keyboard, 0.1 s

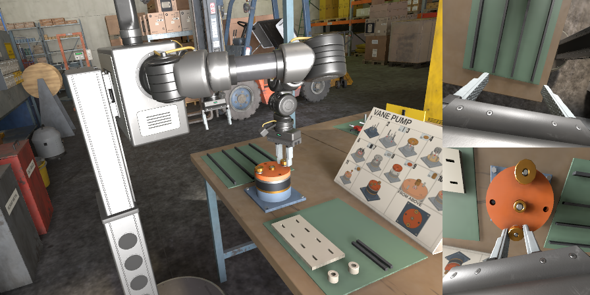R 175 455 967, 0 100 0, -66 0 75, 29. L -60 427 1392, 9 97 -23, -93 0 -37, 110. Base. Camera 575, -4 37 93, 99 11 0

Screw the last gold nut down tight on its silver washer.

R> z11
